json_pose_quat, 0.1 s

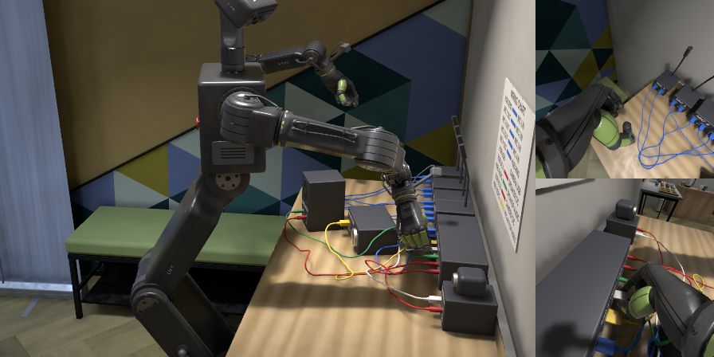R 532 -172 42, 44 -13 -89, -32 -95 -2, 4, tips 14 33 123, 16 57 125, 7 45 63, -10 43 56, -22 41 51. L 421 390 293, 28 -47 -84, -60 -77 23, 16, tips 17 -25 106, 17 -70 108, 6 -44 74, -10 -40 66, -22 -39 60. Base. Camera 13 -1622 794, 6 94 -35, 100 -6 0
{"right": {"position": [0.532, -0.172, 0.042], "rotation": [0.030, 0.958, -0.160, 0.235], "gripper": 0.004, "thumb": [0.014, 0.033, 0.123], "index": [0.016, 0.057, 0.125], "middle": [0.007, 0.045, 0.063], "ring": [-0.010, 0.043, 0.056], "little": [-0.022, 0.041, 0.051]}, "left": {"position": [0.421, 0.390, 0.293], "rotation": [0.189, 0.916, -0.283, 0.214], "gripper": 0.016, "thumb": [0.017, -0.025, 0.106], "index": [0.017, -0.070, 0.108], "middle": [0.006, -0.044, 0.074], "ring": [-0.010, -0.040, 0.066], "little": [-0.022, -0.039, 0.060]}, "base": [0.000, 0.000, 0.000]}

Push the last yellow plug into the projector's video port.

{"right": {"position": [0.529, -0.172, 0.042], "rotation": [0.031, 0.959, -0.151, 0.238], "gripper": 0.000, "thumb": [0.022, 0.067, 0.107], "index": [0.024, 0.022, 0.105], "ring": [-0.011, 0.044, 0.056], "little": [-0.021, 0.041, 0.051]}, "left": {"position": [0.421, 0.389, 0.293], "rotation": [0.188, 0.916, -0.283, 0.214], "gripper": 0.017, "thumb": [0.017, -0.025, 0.107], "little": [-0.021, -0.039, 0.059]}}
